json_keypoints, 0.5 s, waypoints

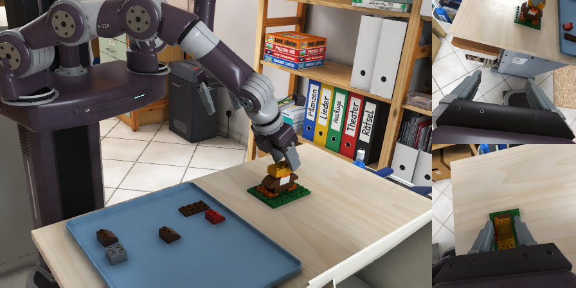R 569 169 87, 13 51 -85, 97 -24 1, 45. L 261 312 108, 60 -18 -78, -21 -97 6, 94. Base. Camera 1020 -665 537, -57 71 -41, 77 64 4
{"right": {"points": [553.4, 107.0, 188.4, 537.8, 176.4, 86.3, 601.2, 161.0, 87.0]}, "left": {"points": [189.3, 333.6, 201.8, 248.9, 256.4, 111.6, 273.4, 367.5, 104.8]}, "base": [0.0, 0.0, 0.000]}

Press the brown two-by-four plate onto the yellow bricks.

{"right": {"points": [522.4, 37.7, 213.2, 506.7, 105.7, 110.3, 569.9, 89.7, 110.7]}, "left": {"points": [189.0, 333.3, 201.7, 248.7, 256.3, 111.5, 273.2, 367.4, 104.8]}, "base": [0.0, 0.0, 0.001]}
